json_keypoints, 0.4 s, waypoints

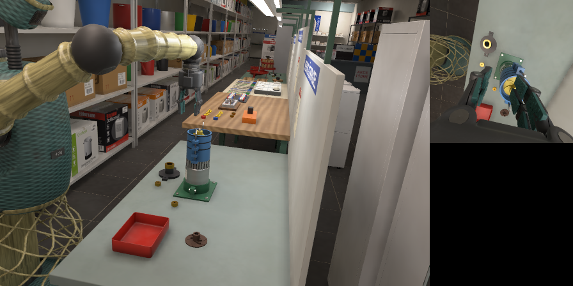R 557 307 1057, 0 0 -100, 99 14 0, 48. Base. Camera 1057 -873 1359, -30 90 -32, 94 33 7
{"arm": {"points": [556.5, 306.5, 1177.4, 523.4, 301.7, 1057.3, 590.7, 311.6, 1057.6]}, "base": [0.0, 0.0, 0.000]}

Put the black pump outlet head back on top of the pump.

{"arm": {"points": [477.1, 346.2, 1110.1, 435.5, 340.7, 989.9, 519.5, 352.4, 990.2]}}
